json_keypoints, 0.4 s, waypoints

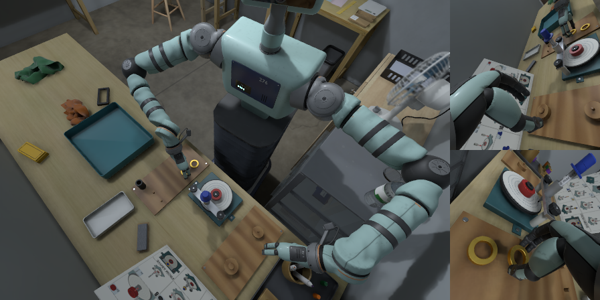R 410 -92 33, 0 0 -100, 50 86 0, 34, tips 13 16 105, 18 63 105, 3 64 105. L 486 345 196, 8 -15 -99, -50 85 -17, 41, tips 12 -12 105, 17 -66 105, 3 -66 105. Base. Camera 609 209 850, -41 -24 -88, -58 81 5
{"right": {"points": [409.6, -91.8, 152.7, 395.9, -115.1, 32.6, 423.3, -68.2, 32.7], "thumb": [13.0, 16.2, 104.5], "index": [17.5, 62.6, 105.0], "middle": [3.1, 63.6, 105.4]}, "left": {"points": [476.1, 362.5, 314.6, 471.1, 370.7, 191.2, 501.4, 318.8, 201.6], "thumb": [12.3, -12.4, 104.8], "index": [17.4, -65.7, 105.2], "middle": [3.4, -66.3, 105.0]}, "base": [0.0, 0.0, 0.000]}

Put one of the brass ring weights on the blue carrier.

{"right": {"points": [418.3, -61.5, 253.0, 410.1, -79.0, 133.0, 429.5, -45.4, 133.0], "thumb": [13.1, 24.7, 103.0], "index": [17.3, 57.7, 104.1], "middle": [3.3, 61.6, 104.5]}, "left": {"points": [476.2, 362.7, 314.5, 471.1, 371.0, 191.1, 501.3, 318.9, 201.5], "index": [17.9, -66.6, 105.2], "middle": [3.4, -66.0, 105.0]}}
